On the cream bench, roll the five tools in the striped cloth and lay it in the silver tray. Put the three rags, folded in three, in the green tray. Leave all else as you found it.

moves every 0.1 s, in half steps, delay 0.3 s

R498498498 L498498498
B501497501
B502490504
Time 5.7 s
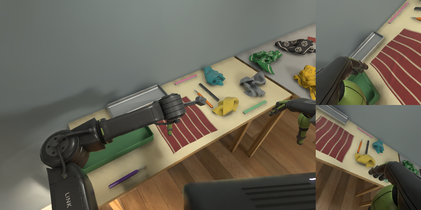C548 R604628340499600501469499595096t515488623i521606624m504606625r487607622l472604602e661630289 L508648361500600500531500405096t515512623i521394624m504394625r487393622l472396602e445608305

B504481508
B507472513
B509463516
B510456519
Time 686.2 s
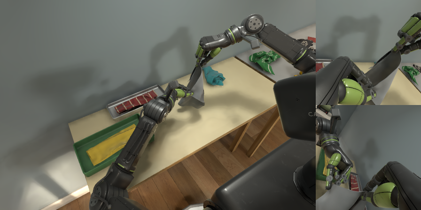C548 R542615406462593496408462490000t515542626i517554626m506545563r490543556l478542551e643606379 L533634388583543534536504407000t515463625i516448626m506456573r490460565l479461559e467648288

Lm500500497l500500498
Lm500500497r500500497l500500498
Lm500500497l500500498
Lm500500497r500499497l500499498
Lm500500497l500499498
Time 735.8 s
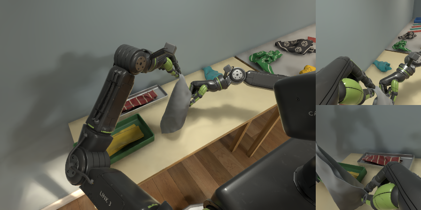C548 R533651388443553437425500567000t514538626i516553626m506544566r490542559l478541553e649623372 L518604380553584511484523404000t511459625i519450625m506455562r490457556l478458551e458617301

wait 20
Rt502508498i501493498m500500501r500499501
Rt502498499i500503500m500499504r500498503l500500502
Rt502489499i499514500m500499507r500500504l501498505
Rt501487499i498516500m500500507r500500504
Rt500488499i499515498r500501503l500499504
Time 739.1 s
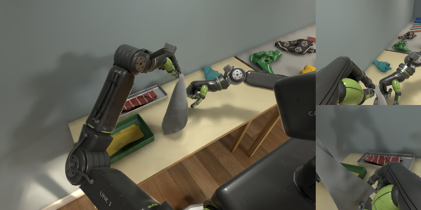C548 R533651388443553437425500567017t515524624i516570625m506543574r490541565l479539559e649623372 L518604380553584511484523404000t511459625i519450625m506455562r490457556l478458551e458617301

hold
R502496501
R507494504
R510492507
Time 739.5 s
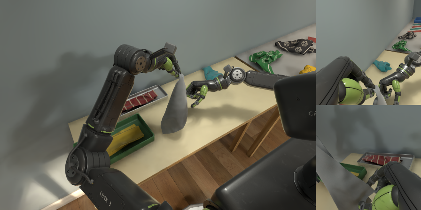C548 R533651388443553437425500567017t515524624i516570625m506543574r490540566l479539560e649623372 L518604380553584511484523404000t511459625i519450625m506455562r490457556l478458551e458617301

R513492511
R517492514500498500500
R517492514
R513492511
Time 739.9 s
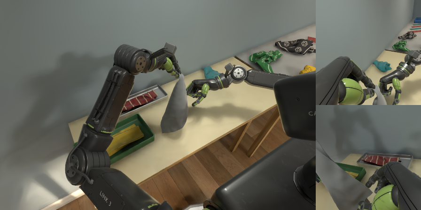C548 R535650389443553437425500567017t515524624i516570625m506543574r490540566l479539560e649622372 L518604380553584511484523404000t511459625i519450625m506455562r490457556l478458551e458617301

R510496507
R508496507500498500500
R508498507500496500500
R507498504500494500500
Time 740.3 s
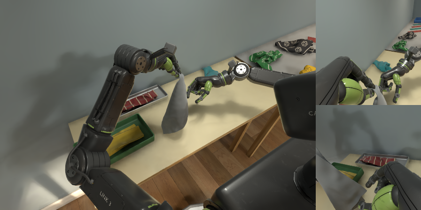C548 R539649392444553436425500566017t515524624i516570625m506543574r490540566l479539560e651622371 L519604380553584511484523404000t511459625i519450625m506455562r490457556l478458551e458617301

R507498504500492500500
R505500504500490500500
R505500504499490502500
R505500504502490501500
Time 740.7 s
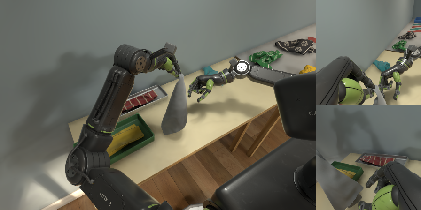C548 R540649394446553435423500564017t515524624i516570625m506543574r490540566l479539560e650622371 L519604380553584511484523404000t511459625i519450625m506455562r490457556l478458551e458617301

R503502503500488500500
R501504503500486500500
R502504501500486500500
R500502500500488500500
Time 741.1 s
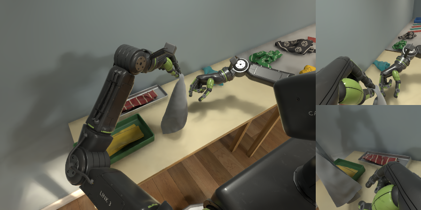C548 R542649395452553430418500557017t515524624i516570625m506543574r490540566l479539560e648624372 L518604380553584511484523404000t511459625i519450625m506455562r490457556l478458551e458617301

R500502500502490501500
R499504497502492501500
R499502497500494500500
R499500497
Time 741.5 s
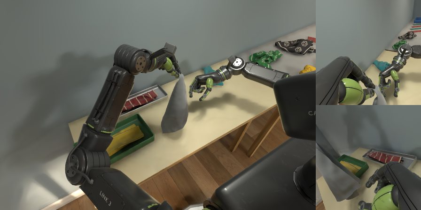C548 R543651396459552426413500549017t515524624i516570625m506543574r490540566l479539560e644625374 L518604380553584511484523404000t511459625i519450625m506455562r490457556l478458551e458617301

hold
hold
hold
hold
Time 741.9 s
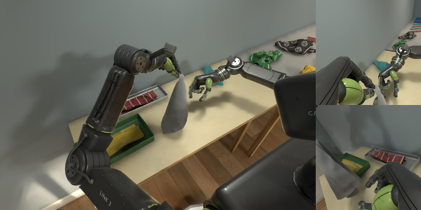C548 R543652396461552424411500546017t515524624i516570625m506543574r490540566l479539560e641626374 L518604380553584511484523404000t511459625i519450625m506455562r490457556l478458551e458617301

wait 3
L499498497500498500500
L499498496501494498500
L499498496501492498500
L499498496499490497500
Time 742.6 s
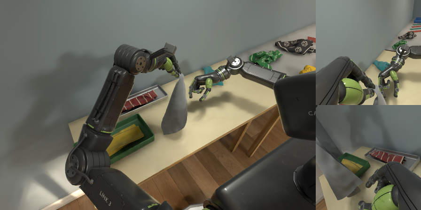C548 R543652396461552424411500546017t515524624i516570625m506543574r490540566l479539560e641626374 L518604380553584511484523404000t511459625i519450625m506455562r490457556l478458551e458617301

L499498496498486499500
L500498494500482500500e492494493
Re499494504 L500496494501482498500
L501498496501482498500
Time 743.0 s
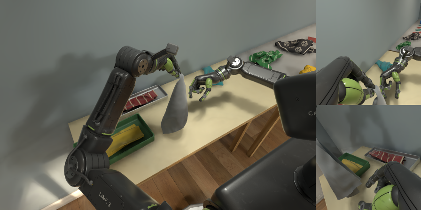C548 R543652396461552424411500546017t515524624i516570625m506543574r490540566l479539560e641626374 L518604380554583514490522403000t511459625i519450625m506455562r490457556l478458551e457618300

L501498496501482498500
L499498496501482498500
L499498496501482498500
L500498494501482498500
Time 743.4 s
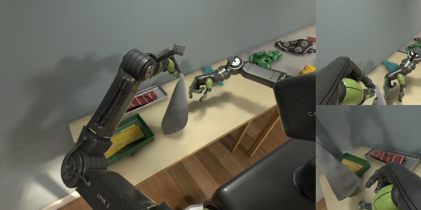C548 R543652396461552424411500546017t515524624i516570625m506543574r490540566l479539560e642625375 L519604380552583521504522403000t511459625i519450625m506455562r490457556l478458551e456617299

L502498494499482497500
L501498496499482497500
L501498496501482498500
L500498494501482498500
